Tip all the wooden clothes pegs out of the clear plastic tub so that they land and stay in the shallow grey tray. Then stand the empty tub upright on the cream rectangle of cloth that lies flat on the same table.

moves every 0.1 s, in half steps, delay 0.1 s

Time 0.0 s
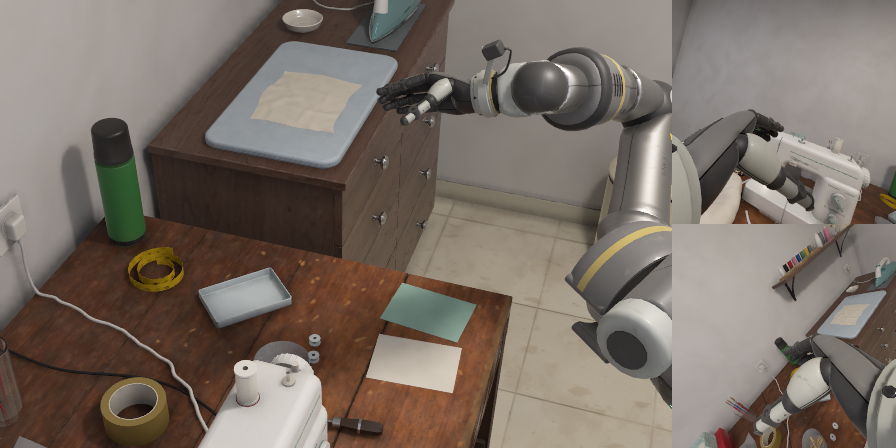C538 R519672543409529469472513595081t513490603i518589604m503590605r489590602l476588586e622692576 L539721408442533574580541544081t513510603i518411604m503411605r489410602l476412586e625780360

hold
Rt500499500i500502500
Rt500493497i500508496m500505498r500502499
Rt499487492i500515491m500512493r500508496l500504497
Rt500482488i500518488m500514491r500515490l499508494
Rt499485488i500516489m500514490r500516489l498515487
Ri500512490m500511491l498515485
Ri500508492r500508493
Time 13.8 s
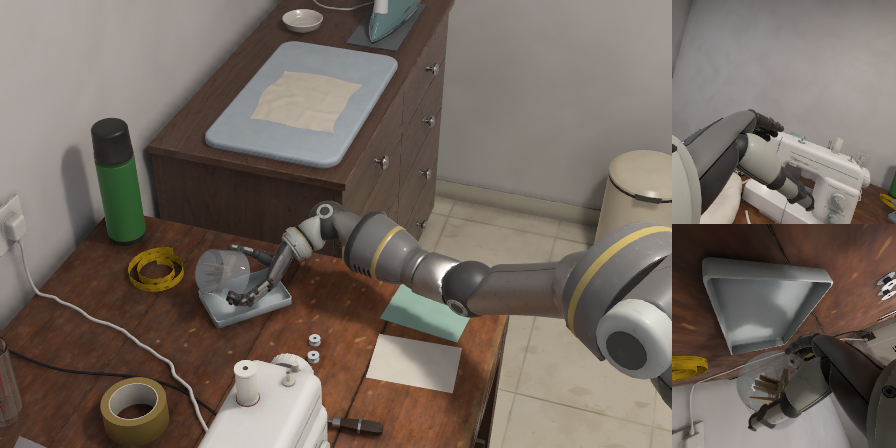C538 R450782580400494494501564423081t519490603i519589601m502585604r488578601l474593582e555765552 L539721408442533574580541544081t513510603i518411604m503411605r489410602l476412586e625780360

R500500500475502518500
R501488501482502516500
R501490501491502511500
hold
hold
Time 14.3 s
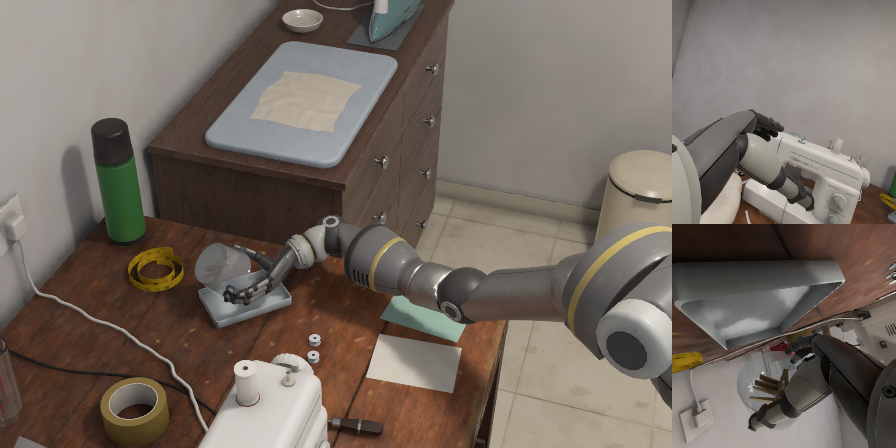C538 R451781580402481499491549413081t519490603i519589601m502585604r488578601l474593582e553766549 L539721407442533574580541544081t513510603i518411604m503411605r489410602l476412586e625780360

R469396488
R448326477
R485446492
R529620517
R514572509
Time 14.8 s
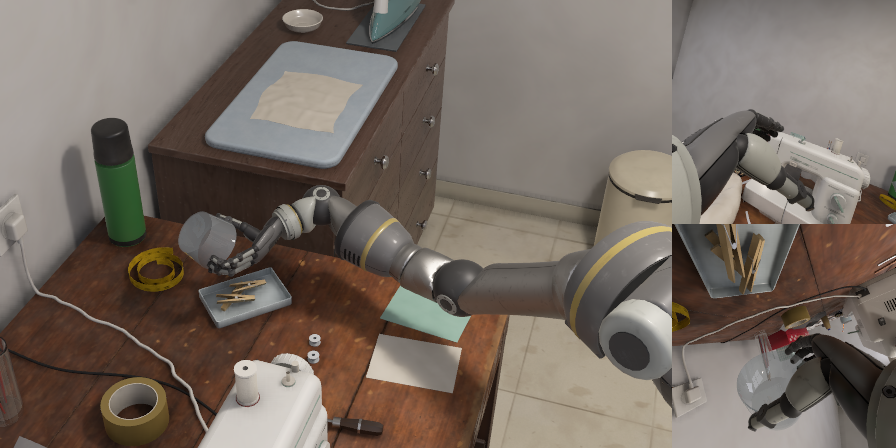C538 R446767579402481499491549413081t519490603i519589601m502585604r488578601l474593582e550762549 L539721407442533574580541544081t513510603i518411604m503411605r489410602l476412586e625779361

R472398485
R481406485
R521574511
R536662521
R524596511
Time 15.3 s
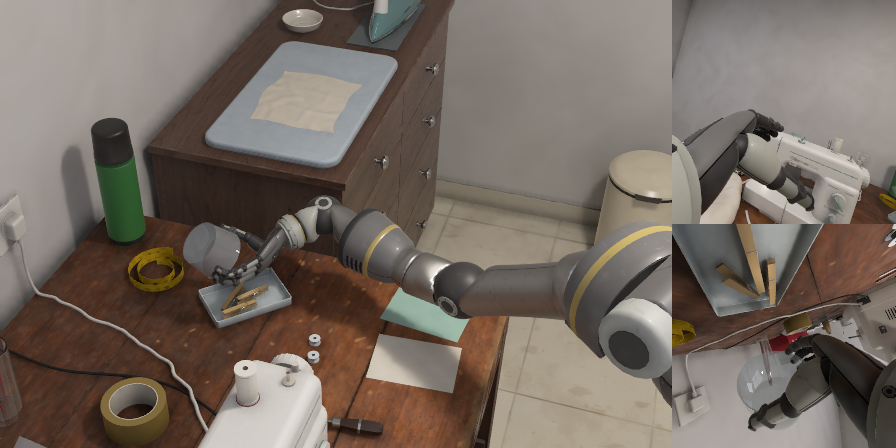C538 R448774580402481499492549413081t519490603i519589601m502585604r488578601l474593582e551763549 L539721408442533574580541544081t513510603i518411604m503411605r489410602l476412586e625780361

R508520503
hold
hold
hold
hold
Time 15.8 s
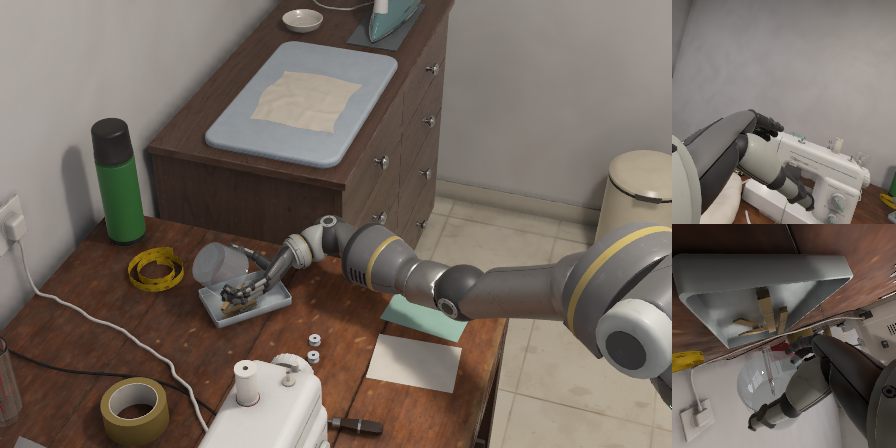C538 R449781581402481499491549413081t519490603i518589601m502585604r488578601l474593582e551764549 L539721408442533574580541544081t513510603i518411604m503411605r489410602l476412586e625780360

R506492497507496502500
R511484498515492505500
R520476495525490509500
R529472493531488510500
R536472491534486510500
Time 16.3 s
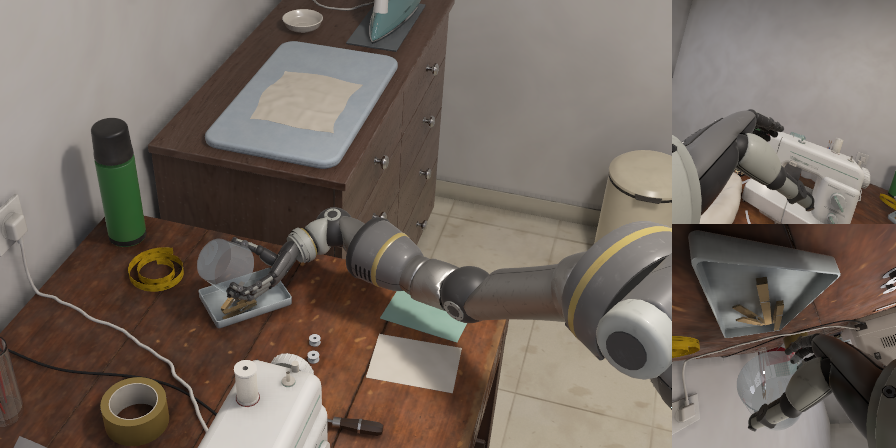C538 R453777580403477490494560421081t519490603i518589601m502585604r488578601l474593582e554766550 L539721408442533574580541544081t513510603i518411604m503411605r489410602l476412586e625780360

R539470491534486512500
R541472489534486512500
R544476486532486511500
R547478486532486511500
R550480486532486511500
